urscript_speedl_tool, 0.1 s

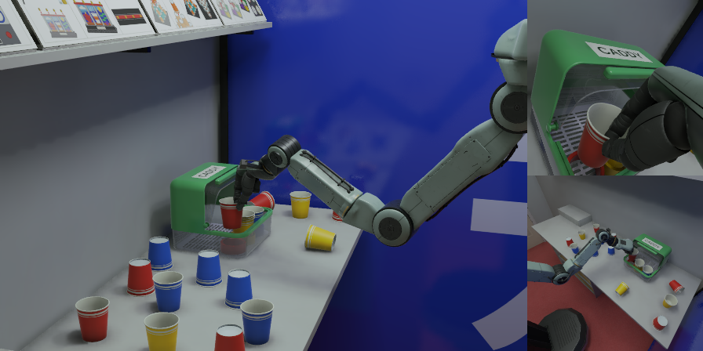R -66 582 1855, -29 95 13, -33 -23 92, 0, tips 19 49 148, 23 64 150, 8 54 76, -13 51 67. Base. Camera 742, 0 26 97, 100 -1 0

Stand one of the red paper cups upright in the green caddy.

speedl(in_tool([-0.014, -0.031, 0.051, -0.15, -0.05, 0.19]), a=5)
rq_move(255)
set_thumb([0.000, 0.000, 0.000])
set_index([0.000, 0.000, 0.000])
set_middle([0.000, 0.000, 0.000])
set_ring([0.000, 0.000, 0.000])
set_base([0.000, 0.000, 0.00])
